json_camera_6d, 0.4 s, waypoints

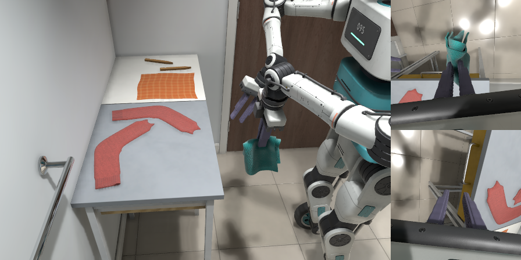R 169 -50 1248, -47 73 50, -88 -32 -35, 32. L 208 34 982, -2 65 76, 9 76 -65, 11. Base. Camera 1564, 0 -80 -60
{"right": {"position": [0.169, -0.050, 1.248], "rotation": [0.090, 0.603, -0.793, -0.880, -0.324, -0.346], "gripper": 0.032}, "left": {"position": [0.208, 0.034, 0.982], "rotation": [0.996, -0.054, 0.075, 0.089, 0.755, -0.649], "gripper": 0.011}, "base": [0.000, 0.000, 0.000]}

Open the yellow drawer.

{"right": {"position": [0.090, 0.054, 1.268], "rotation": [0.077, 0.600, -0.796, -0.881, -0.333, -0.336], "gripper": 0.032}, "left": {"position": [0.178, 0.046, 0.998], "rotation": [0.997, -0.044, 0.061, 0.074, 0.756, -0.651], "gripper": 0.006}, "base": [0.000, 0.000, 0.000]}
